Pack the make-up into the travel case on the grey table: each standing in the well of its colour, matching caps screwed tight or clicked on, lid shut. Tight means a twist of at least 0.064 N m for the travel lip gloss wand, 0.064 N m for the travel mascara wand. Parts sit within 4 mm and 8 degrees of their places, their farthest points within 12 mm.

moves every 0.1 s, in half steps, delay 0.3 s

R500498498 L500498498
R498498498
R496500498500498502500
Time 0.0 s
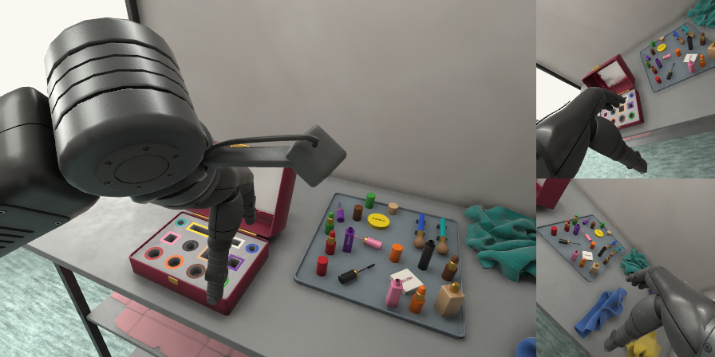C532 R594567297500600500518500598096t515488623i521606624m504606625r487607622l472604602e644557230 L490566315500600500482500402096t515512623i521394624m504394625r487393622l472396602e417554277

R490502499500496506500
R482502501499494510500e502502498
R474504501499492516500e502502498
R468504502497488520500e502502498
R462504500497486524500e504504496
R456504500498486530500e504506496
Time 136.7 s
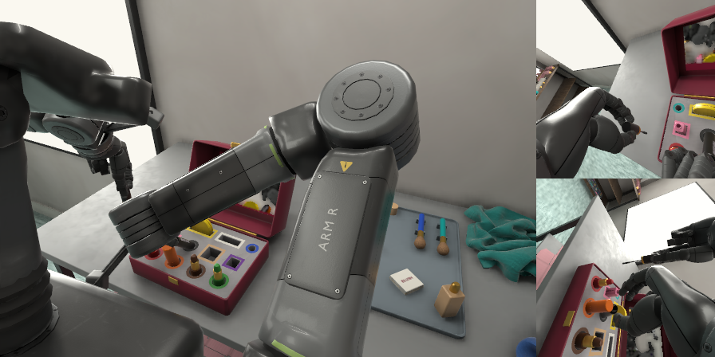C532 R450610369524584549423486562030t515525624i524569625m506569625r490541566l479539559e527535331 L427593386501600500532500405012t515468625i523442625m506440625r490457556l478458551e356539365

R509520510
R504510504
R502502500
Lm500505499
hold
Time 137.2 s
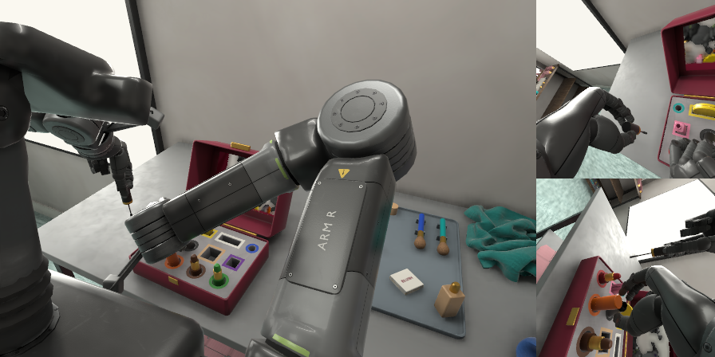C532 R451616373524584549423486562030t515525624i524569625m506569625r490541566l479539559e528540334 L427593386501600500532500405012t515468625i523442625m506440625r490457556l478458551e356539365

hold
hold
hold
R502498498
hold
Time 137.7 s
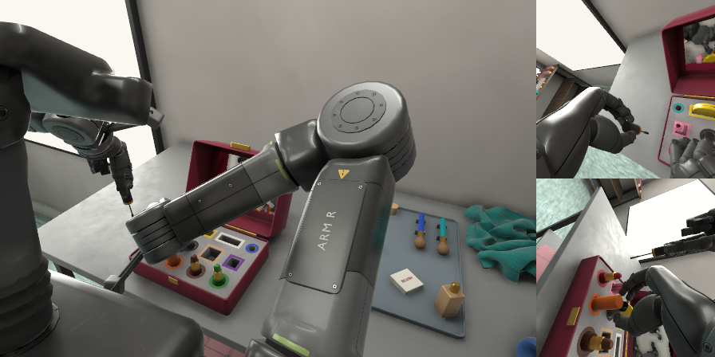C532 R451617373524584549423486562030t515525624i524569625m506569625r490541566l479539559e529541335 L427593386501600500532500405012t514468625i523442625m506440626r490457556l478458551e356539365

hold
R502498498t500505500i500495500m500495500
R504500500
Rt500505500i500495500m500495500
Rt500504500i500495500m500495500
Rt499504500i500495500m500495500
Rt499504500i500495500m500495500
Rt500502500i500495500m500495500
Rt500499500i500494500m501500500
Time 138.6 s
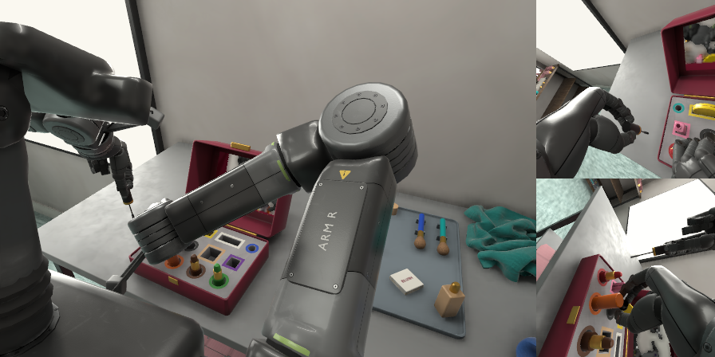C532 R452617374524584549423486562018t516530624i524563625m506563625r490541566l479539559e529541335 L427593386501600500532500405012t514468625i523442625m506440626r490457556l478458551e356539365

Rt500505499i499498499m500498499
Rt501511497i499498498m500497498r500500498l500500498
Rt501513496m500496498r500500497
R502496498498500502500t501509497i499497499l501500497
R502494502492500504500t500507498i499496499r500500497
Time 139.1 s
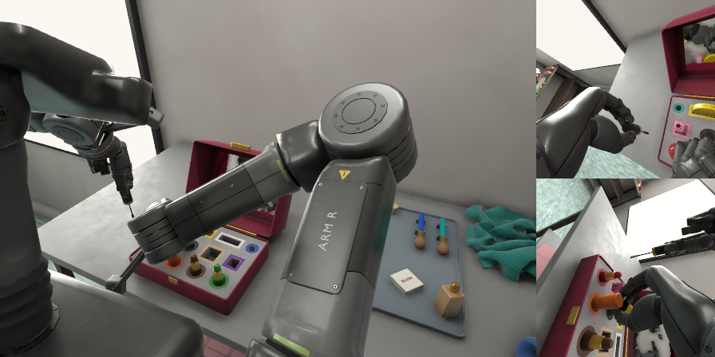C532 R452617374524584549423486562013t515530625i524558626m507560626r490541566l479539559e529541335 L427593386501600500532500405012t514468625i523442625m506440626r490457556l478458551e356539365

R504490506486500507500r500500497l501501498e515490485
R507488510480500509500l500500498
R509486512475500511500t501508498r500500497l500500498
R509486516471500516500m499495498l500500498
R511486517469500516500r500501497l500501498
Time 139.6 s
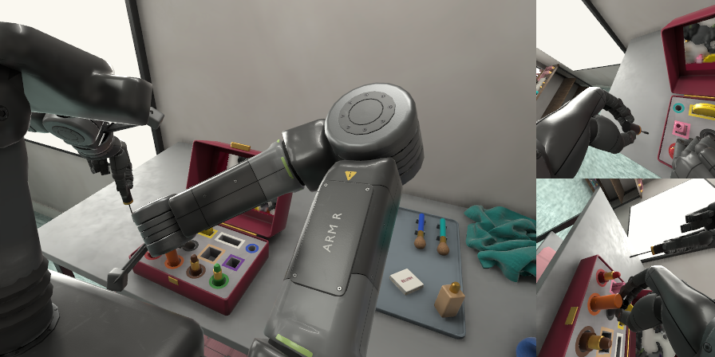C532 R452616374522587545423487563012t515533624i524559625m507560625r490541562l479539556e531541333 L427593386501600500532500405012t514468625i523442625m506440626r490457556l478458551e356539365

R511488517469500516500t501509498i499495499l500501498
R511488519469500516500r499501498
R511492519469500516500 Lt502489497m500506497
R511492519471500516500t501507498i499496499m500496499r499501499l500501499e520534509
R509496516473500515500e521542513
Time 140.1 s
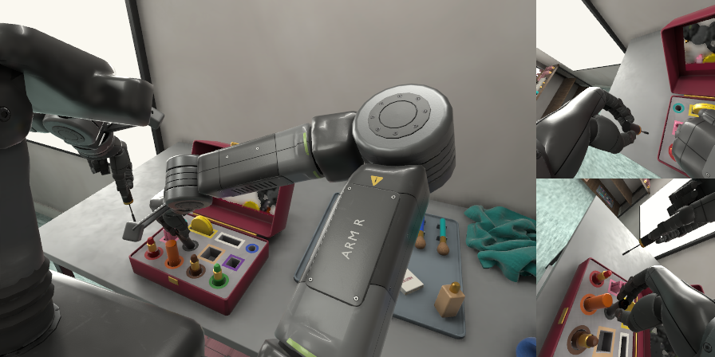C532 R454614378511597521424495565011t515533624i524559625m506560625r490541558l479540552e538540329 L427593386501600500532500405012t514468625i523442625m506440626r490457556l478458551e356539365

R509496514475500513500e515542515
R509498512478500509500
R504498506486500507500
hold
hold
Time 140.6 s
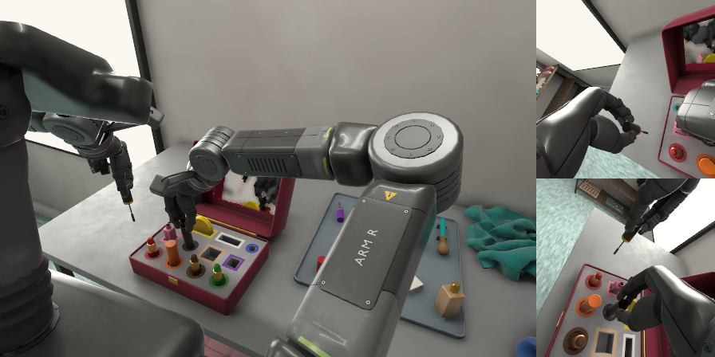C532 R456613382497600495425502566012t515533624i524559626m506559626r490542556l478542551e543549332 L427593387501600500532500405012t515468625i523442625m506440625r490457556l478458551e356539365

hold
R502498498
hold
R502502498
R502506498
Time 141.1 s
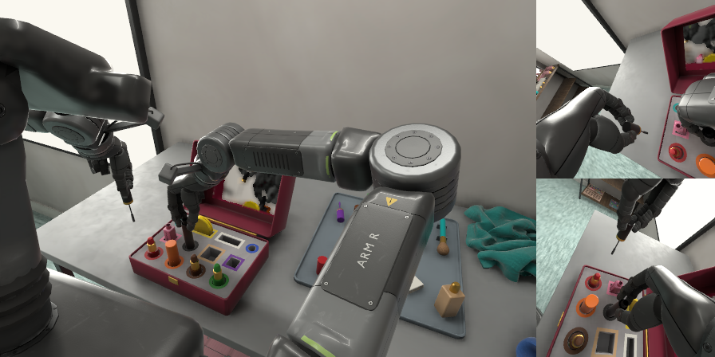C532 R456613383495599489425503566012t515533624i524559626m506559626r490542556l478542551e544552333 L427593386501600500532500405012t515468625i523442625m506440625r490457556l478458551e356539365

R502508498
R502508498
R500512498
R500516498
R500518496
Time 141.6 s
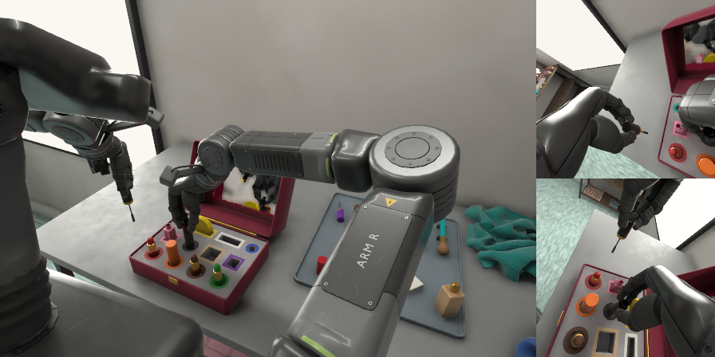C532 R456614383495599489425504566012t515533624i524559626m506559626r490542556l478542551e544553333 L427593386501600500532500405012t515468625i523442625m506440625r490457556l478458551e356539365

R502518496
hold
R502502498
hold
hold
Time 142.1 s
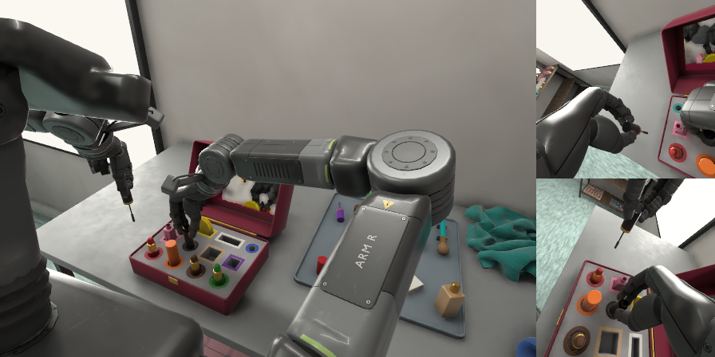C532 R456619383495599489425504566012t515533624i524559626m506559626r490542556l478542551e544555334 L427593386501600500532500405012t515468625i523442625m506440625r490457556l478458551e356539365

Rt500504499i500498499m500498499
R500500498t500499500i500499500m500499500
Ri500501500m500501500
R500498498t500499500i500502500m500502500
R502484498t500498500i500503500m500503500
R502468498t500497500i500503500m500503500e500486496
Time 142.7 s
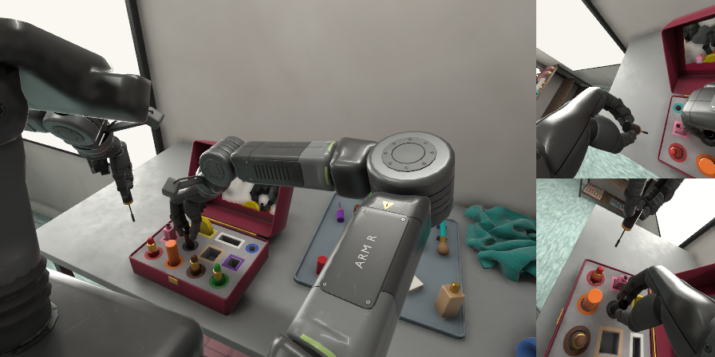C532 R456619383495599489425503566013t515531625i524559626m506560626r490542556l478542551e544555334 L427593386501600500532500405012t515468625i523442625m506440625r490457556l478458551e356539365

R502462498t500494500i500508500m500507500r500500502l500499501e500484492
R500470496t500496500i500506500r500498506l501498505e498490496
R500482498l500499504e500496498
Rr500499503l500499503e498496500 Lt500489497i500505498
Rr500500502l500500502
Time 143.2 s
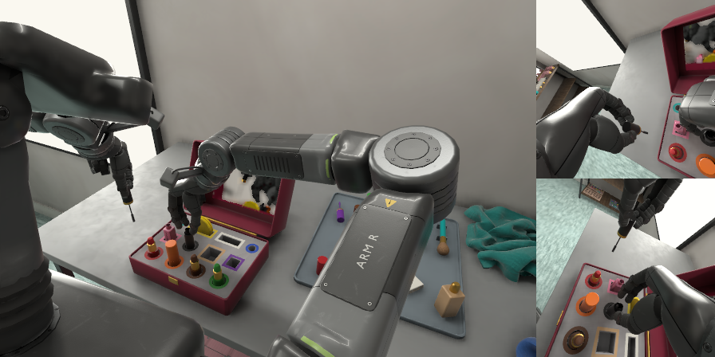C532 R456614383495599489425503566024t515527625i524566626m506566626r490542558l478541552e544553333 L427593386501600500532500405012t515468625i523442625m506440625r490457556l478458551e356539365

Rr500500502
R502502496l501500502
Ri499501500m500499499
Rt500492501i498510501m500493496
Rt500479502i496523502m499479478r500500501l500499501
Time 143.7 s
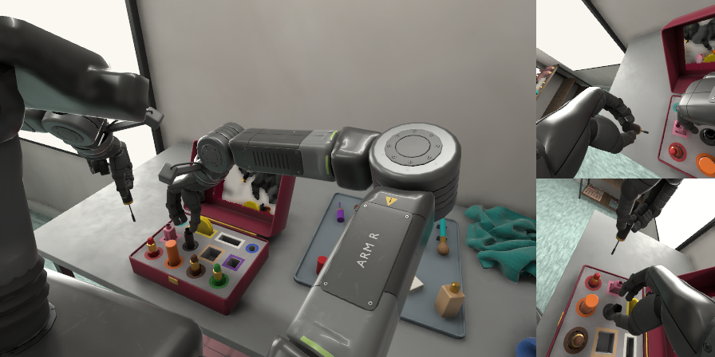C532 R456613383495599489425504566028t515525625i524568626m506568626r490540563l478540557e544552333 L427593386501600500532500405012t515468625i524442625m507440625r490457556l478458551e356539365

Rt500469500i494531499m500477463
Rt500471497i494526496m501487460r500500502l500500501
Ri495515496m501496475l501500501
Rm500499489
Rm500499494
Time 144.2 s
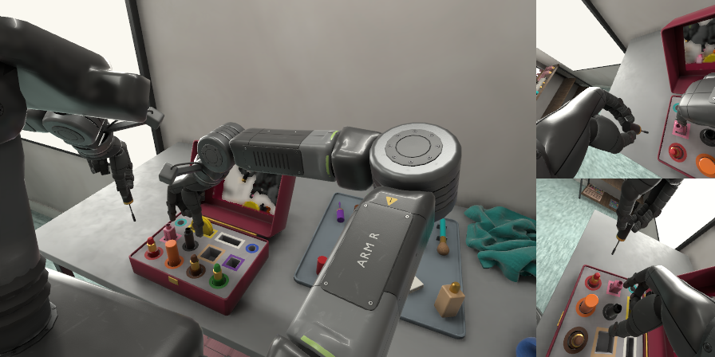C532 R456613383495599489425503566055t515501626i519596627m505545595r490540565l478539558e544552333 L427593386501600500532500405012t515468625i524442625m507440625r490457556l478458551e356539365

hold
R502498498500500502500t501509501i500495501
R504498498498506506500t501515501i500490502
R508498498497512510500t500515501i500487502 L508496498500498500500t502489497
R512498495497516514500t500512500i500486500 L524494495500494500500
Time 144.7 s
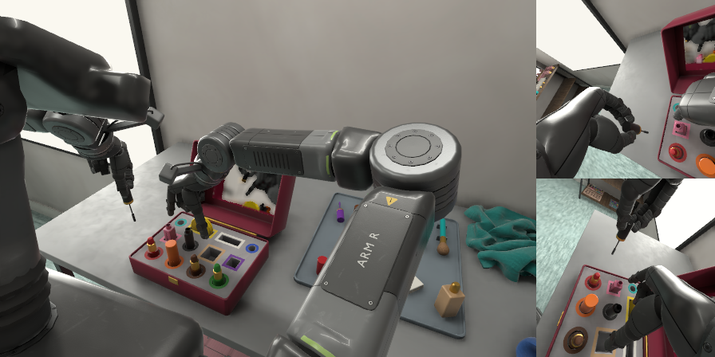C532 R456613383495599489425503566071t515489623i515606624m506543575r490540566l479539559e544552333 L427593386501600500532500405012t515468625i524442625m507440625r490457556l478458551e356539365

R516500495495520518500t500513500i500488500 L544490492498490500500
R518500495493524522500t500514500i500490500 L562486491498486500500
R518500495493526524500t500513500i500488500 L576482490498482500500
R518500495493528524500t500510500i500488500e529502474 L585480488496478500500e606466506
R518500495493528524500t500507500i500488500e527498473 L585480488496478498500e604470499
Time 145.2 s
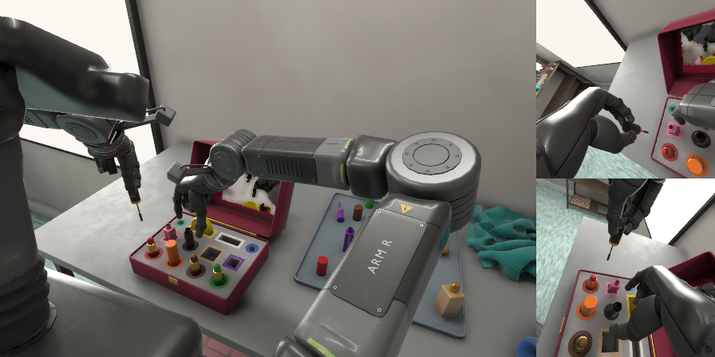C532 R458613383481597487434498575039t515511624i515586625m506543574r490540566l479539559e548554330 L433592386501600499537499407012t515468625i524442625m507440625r490457556l478458551e361536366

R518500495493528526500t500501499i500497499m500500499r500500499e527500473 L577482488498480498500
R516498493493528526500t500498500i500499500m500501500r501500500 L558490491498486498500
R516502493491530524500t500499500i500498500 L534506494498492500500
R516502495491530524500t500505499i500493499m500500499r500500499 L512512497500496500500
R514502495491528526500t500503500i500497500m500499500r499500500 L502508498
